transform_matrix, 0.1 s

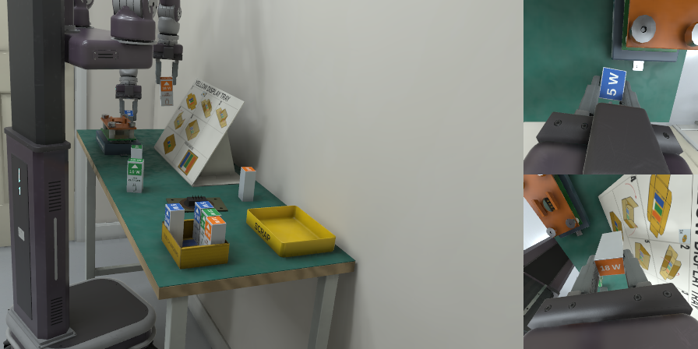R 268 -57 1070, 0 0 -100, 87 -49 0, 42. L 294 220 878, -14 -28 -95, -89 45 0, 36. Base. Camera -790 -1592 1367, 68 67 -31, 72 -69 10
right matrix: 0.490 0.872 -0.004 0.268 0.872 -0.490 -0.004 -0.057 -0.006 -0.002 -1.000 1.070; gripper: 0.042
left matrix: -0.427 -0.893 -0.138 0.294 -0.849 0.449 -0.279 0.220 0.311 -0.001 -0.950 0.878; gripper: 0.036
base: 0.000 0.000 0.000

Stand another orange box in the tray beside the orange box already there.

right matrix: 0.490 0.872 -0.005 0.268 0.872 -0.490 -0.005 -0.057 -0.006 -0.002 -1.000 1.070; gripper: 0.040
left matrix: -0.404 -0.894 -0.196 0.299 -0.803 0.449 -0.392 0.231 0.439 -0.001 -0.899 0.877; gripper: 0.034
